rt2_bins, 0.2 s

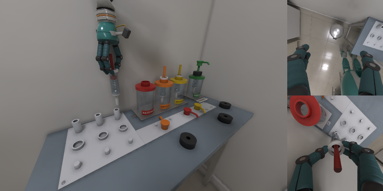R 531 -250 234, 0 0 -100, -44 90 0, 31, tips 0 -24 144, 12 24 146, -12 25 146. L 490 290 369, 0 0 -100, 0 -100 0, 126, tips 0 75 145, 12 -74 147, -12 -74 147. Base. Head -45 24. Camera 174 -65 293, 65 -64 -41, -70 -71 0

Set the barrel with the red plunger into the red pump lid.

0 120 114 156 129 129 128 222 128 128 128 128 128 128 128 128 128 128 128 128 128 128 128 0 128 128 128 128 128 128 128 128 128 128 128 128 128 128
